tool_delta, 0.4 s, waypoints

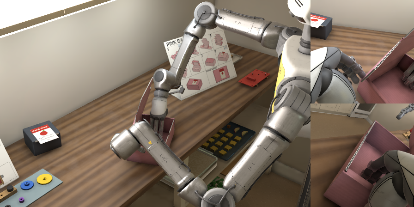R 41 1046 1499, -1 100 -3, -23 -3 -97, 51, tips 13 17 134, 26 84 135, 6 85 135, -11 85 131. L -62 943 1249, 50 68 53, 79 -12 -60, 65, tips 12 -11 134, 25 -93 136, 6 -90 135, -11 -91 131. Base. Camera 1063, 1 52 86, 100 -2 0

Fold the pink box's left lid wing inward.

R502499511503500500501t500503500i500506501m499502502r500500500 L507518513501500499497t500500500i501506500m500501500r500501500 B500500500
